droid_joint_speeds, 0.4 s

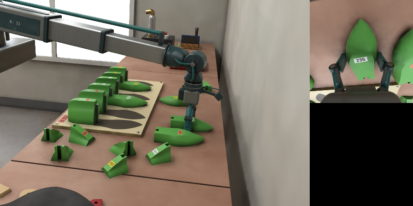R joints 10 84 203 203 0 -84 -4, 896 -151 11, 0 0 -100, -10 -99 0, 77. Torso joints 623. Camera 907 -1310 493, -11 94 -33, 99 14 5

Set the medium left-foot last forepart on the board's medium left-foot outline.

[0.00, 0.04, -0.005, -0.005, 0.00, -0.04, 0.00, 0.30, 0.000]
